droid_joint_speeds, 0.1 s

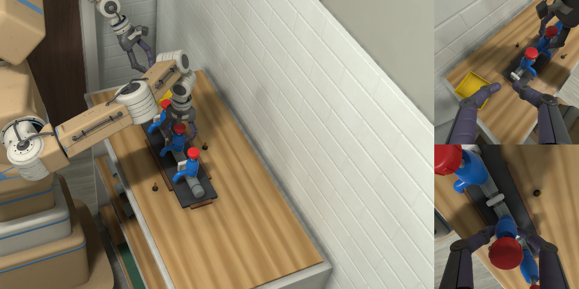R joints 110 -1 -113 52 -82 27 171, 497 -138 121, 0 0 -100, 87 -50 0, 32, tips 0 -26 146, 0 23 146. L joints 129 29 -113 110 -46 5 -138, 476 97 226, 40 -41 -82, -71 -71 1, 19, tips 0 18 146, 0 -18 146. Torso joints 391. Base. Camera -37 -1295 1512, 34 58 -74, 91 -41 10

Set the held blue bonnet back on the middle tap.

[0.02, -0.04, -0.11, -0.03, 0.07, 0.10, -0.39, 0.70, 0.000, -0.024, 0.001, 0.000, 0.023, 0.003, 0.00, 0.00, 0.00, 0.00, 0.00, 0.00, 0.00, 0.85, 0.000, 0.000, 0.000, 0.000, 0.000, 0.000, 0.000, 0.000, 0.000, 0.00]
